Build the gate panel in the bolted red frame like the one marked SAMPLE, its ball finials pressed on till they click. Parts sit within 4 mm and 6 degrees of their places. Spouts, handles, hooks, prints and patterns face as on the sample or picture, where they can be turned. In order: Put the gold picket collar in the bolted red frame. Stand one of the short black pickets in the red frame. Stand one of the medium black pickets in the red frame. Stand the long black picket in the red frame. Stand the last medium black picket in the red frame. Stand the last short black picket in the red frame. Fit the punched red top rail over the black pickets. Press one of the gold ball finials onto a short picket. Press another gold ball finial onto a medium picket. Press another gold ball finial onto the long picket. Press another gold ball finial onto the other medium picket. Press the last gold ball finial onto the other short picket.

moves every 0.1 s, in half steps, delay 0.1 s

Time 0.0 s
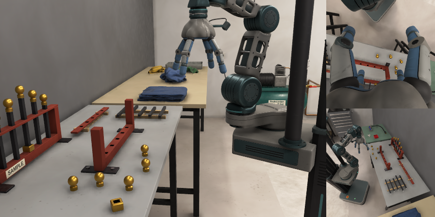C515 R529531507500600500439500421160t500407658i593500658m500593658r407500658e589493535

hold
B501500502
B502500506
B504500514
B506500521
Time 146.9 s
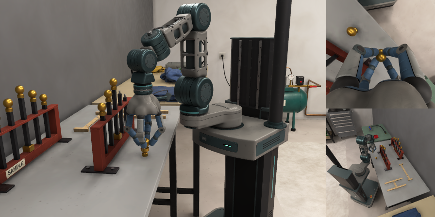C515 R483587480500600499484499401022t500480657i521500656m500521657r480500657e528490530

R494422582501526499500
R491428587501528499500
R488432593501530499500
R485436593501530499500
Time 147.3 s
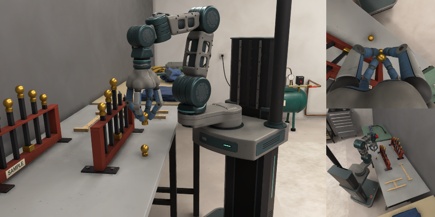C515 R481568498500600499466499406021t500480656i521500656m500521657r481500657e538492542

R481438594500532500500
R476440594501532499500
R473440594501532499500
R469438589501534499500
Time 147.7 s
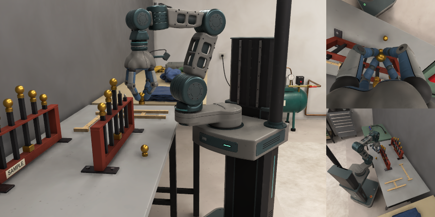C515 R478556515500600499449499414021t500480656i521500656m500521657r481500657e544494547

R463436586500536500500
R458438578500536500500
R451446570501532499500
R446468556501522499500
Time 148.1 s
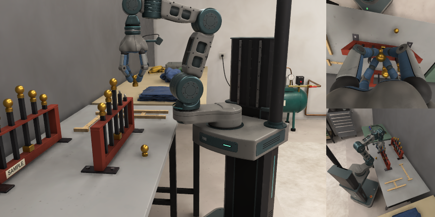C515 R472543533500600499429499429021t500480656i521500656m500521657r481500657e540493548

R445494543500512500500
R450524528
R454544518
R466546507501500501500
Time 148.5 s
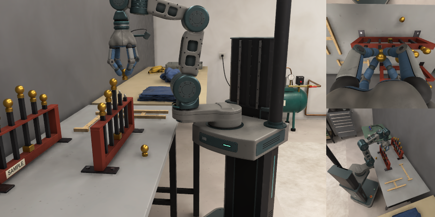C515 R461538544501600499420500440021t500480656i521500656m500521657r481500657e529491549

R479534504
R490518501501500501500
hold
Rt500527484i462501473m501459469r540501470
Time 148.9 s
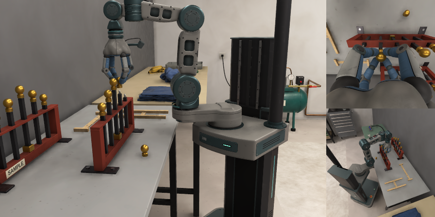C515 R454546546500600500420500440021t500480656i521500656m500521657r481500657e525490549

Ri463501473m501459469r540501470
Ri463501474m501459470r540501471
Ri463501474m501459470r540501471
Ri463501474m501459469r540501470
Ri463501474m501459469r540501470
Ri463501474m501459469r540501470
R500502500i463502474m501459469r540501470
R501506501i463502474m501459469r540501470
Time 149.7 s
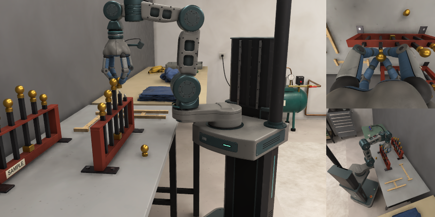C515 R454547546500600500420500440021t500480656i521500656m500521657r481500657e526490549

R501508501i463502474m501459469r540502470
R500510500i463502474m501459469r540502470
R499514499i463502474m501459469r540502470
R500516500i463502474m501459469r540502470
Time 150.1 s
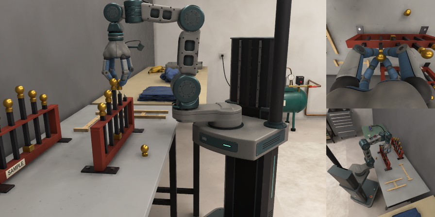C515 R454548546500600500420500440021t500480656i521500656m500521657r481500657e526490549

R501510501i463502474m501459469r540502470
Ri463502474m501459469r540502470
Ri463502474m501459469r540502470
Ri463502474m501459469r540502470
R500500500i463502474m501459469r540502470
R500508500i463502474m501459469r540502470
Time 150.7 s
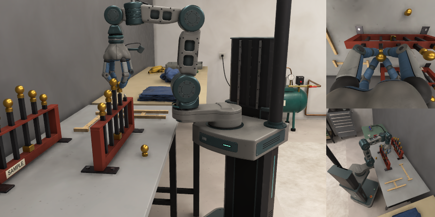C515 R454551546500600500420500440021t500480656i521500656m500521657r481500657e526490549

R501516499i463502474m501459469r540502470
R501518499i463502474m501459469r540502470
R500520500t500526484i463502474m502459469r540502470
R500526500i463502474m502459469r540502470
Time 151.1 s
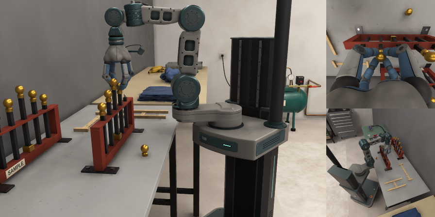C515 R454552546500600500420500440021t500480656i521500656m500521657r481500657e526490549

R500532500t500527483i462500473m500460471r539500471
R500534500
R500534500
hold
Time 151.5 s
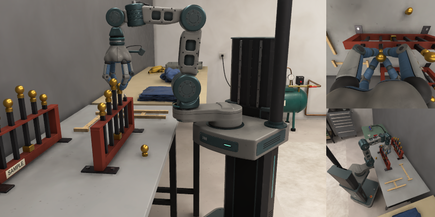C515 R454553546498600500420498440021t500481656i521500656m500521657r481500656e527490549

hold
R500526500t500514493i479500489m500478488r522500488
R500516500t500500501i500500501m500499500r500500501
R500508500t500498500i502500500m500502500r498500500
R500504500t500496500i504500500m500504500r496500500
R501498499t500489500i511500500m500511500r488500500
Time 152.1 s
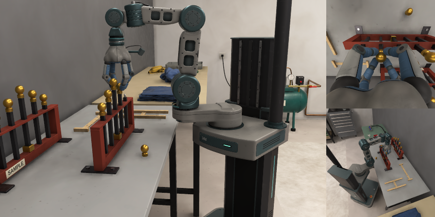C515 R454553546499600500420499440024t500479657i523500657m500522657r479500657e526491549

R501496499t500485500i515500500m500515500r484500500
Rt500489500i510500500m500511500r488500500
Rt500495500i505500500r494500500
R500498500t500499501i501500501
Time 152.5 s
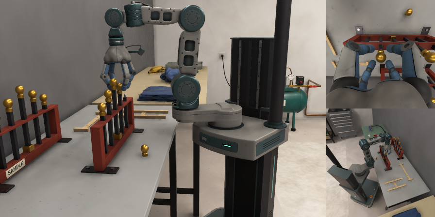C515 R454553546500600500420500440052t500465657i536500657m500536657r465500657e526490549

R500484500t500499501
R500466500
R501444499
R506430497
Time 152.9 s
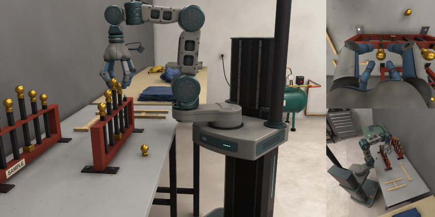C515 R454551546500600500420500440055t500463657i537500657m500537657r464500657e526490549

R519428491500496500500
R533440483500492500500
R551466469500486500500
R562496458499482499500
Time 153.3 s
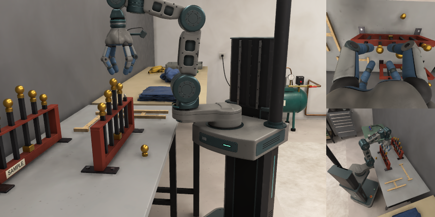C515 R458535544499600500422500438055t500463658i537500657m500537657r464500657e528490548

R568528447499478499500
R567552437500478500500
R558570433501478499500
R543576435501478499500
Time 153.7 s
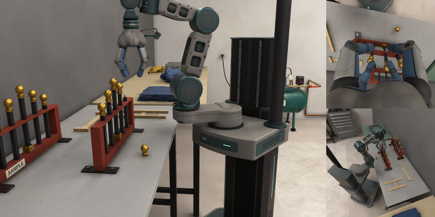C515 R472540534499600500432499427055t500463658i537500658m500537657r464500657e540493548

R527574444499482499500
R517570451499486499500
R512572454500486500500
R509582451500488500500
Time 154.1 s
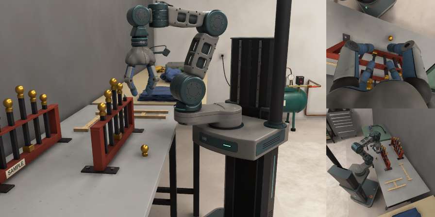C515 R479555522500600500442500418055t500463658i537500658m500537657r464500657e545495548

R506594451499490501500
R502602455
R501604463497498500500
R499598476
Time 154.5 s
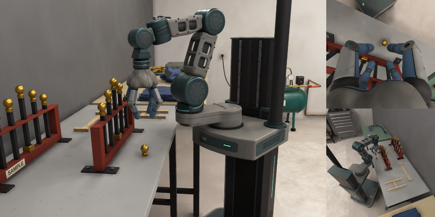C515 R480572513500600500448500414055t500463658i537500658m500537657r464500657e542493545

R498584486499500501500
R499562493
R500540497
R500520500
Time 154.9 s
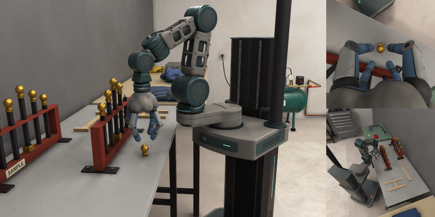C515 R480591508500600500449500414055t500463658i537500658m500537657r464500657e534491540

hold
hold
hold
hold
R499512501501500499500t500505500i495500500m500496500r504500500
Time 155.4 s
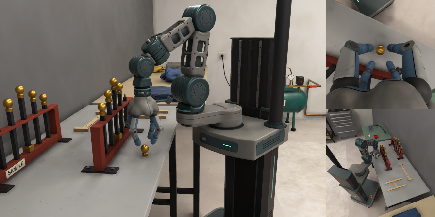C515 R480595507500600500449499414055t500463658i537500658m500537657r464500657e533491539

R499526501e464496509
R499536501t500505500i495500500m500496500r504500500e448496524
R500534503t500505500i495500500m500496500r504500500e451498521
R501526501t500505500i495500500m500496500r504500500e466500510
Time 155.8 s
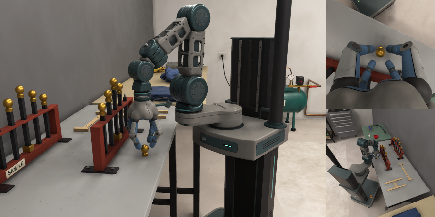C515 R480599508500600501449501414047t500468658i532500657m500534657r467500657e526490541

R501516499t500505500i495500500m500496500r504500500e480500502
R500508500t500505500i495500500m500496500r504500500e490500501
Rt500505500i495500500m500496500r504500500
Rt500505500i495500500m500496501r504500501
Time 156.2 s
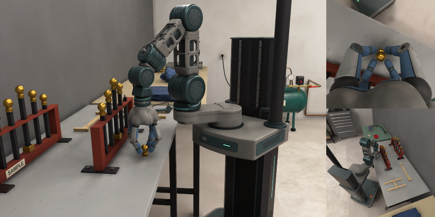C515 R480603508500600500449501414036t500474658i526500658m500529657r472500657e521490542

Rt500505500i495500500m500496501r504500501
Rt500501500i495500500m500495500r504500500
Rt500499500i500500499m500494500r506500500
Rt500502499i498500499m500498499r501500499
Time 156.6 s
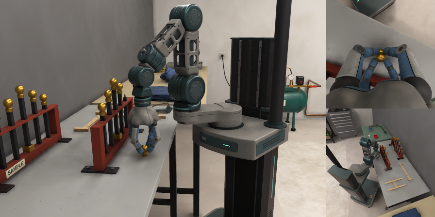C515 R480603508500600500449500414027t500479658i522500658m500525658r476500658e521490542

Rt500513494i482500491m500484492r516500492
R500496500t500521489i469500483m500472484r528500484
R500478500t500521489i468500481m500469482r530500482
R501454501t500520489m500470482
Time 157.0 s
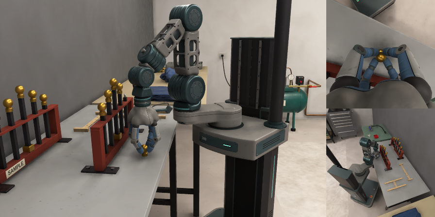C515 R480603508500600500449500414023t500481657i520500657m500522657r479500657e521490542

R500428508
R501410518500502500500t500521488i468500479m500469480r531500481
R502400531500506500500t500524486i464500476m500465477r534500477
R503400544501508499500t500526484i461500472m500462473r538500474
